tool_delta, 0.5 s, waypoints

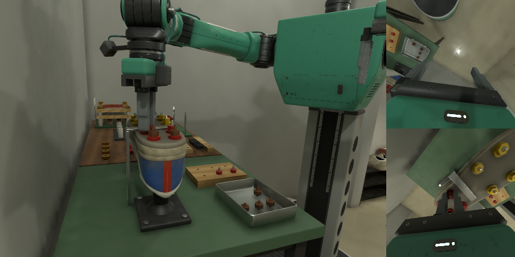R -89 94 468, -1 100 0, 22 1 98, 15. L 348 -9 399, 1 100 0, 69 0 -72, 110. Camera 286, 1 21 98, 100 -4 0

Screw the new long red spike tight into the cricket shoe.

R500500500500500595515 L500500500500499500500
